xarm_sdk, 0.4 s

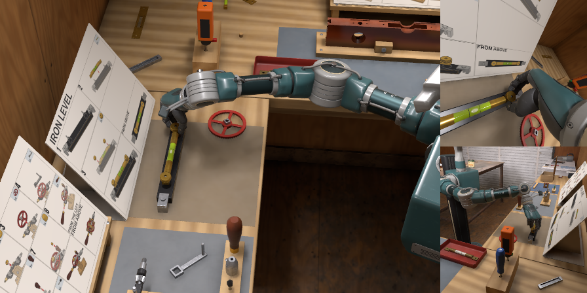R 746 -26 61, 0 0 -100, 91 -41 0, 23, tips 14 26 124, 24 64 126, 7 64 125, -9 41 57, -22 40 51. Base. Camera 29 1102 1426, 31 -60 -74, -89 -45 -1
arm.set_servo_cartesian([746.1, -25.6, 60.7, 179.8, 0.0, 65.7])
arm.set_gripper_position(202)
arm.move_thumb(13.5, 26.2, 124.5)
arm.move_index(24.3, 64.3, 125.5)
arm.move_middle(6.6, 63.6, 125.4)
arm.move_ring(-9.5, 40.5, 56.9)
arm.move_little(-21.9, 40.4, 51.3)
base.move(0.0, 0.0, 0.0)

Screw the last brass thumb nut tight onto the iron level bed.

arm.set_servo_cartesian([746.0, -26.6, 59.7, 179.9, 0.2, 114.3])
arm.set_gripper_position(144)
arm.move_thumb(14.8, 31.4, 124.5)
arm.move_index(23.3, 61.0, 125.6)
arm.move_middle(6.5, 61.1, 125.3)
arm.move_ring(-10.4, 40.5, 65.9)
arm.move_little(-20.9, 39.3, 59.3)
base.move(0.1, 0.0, 0.0)
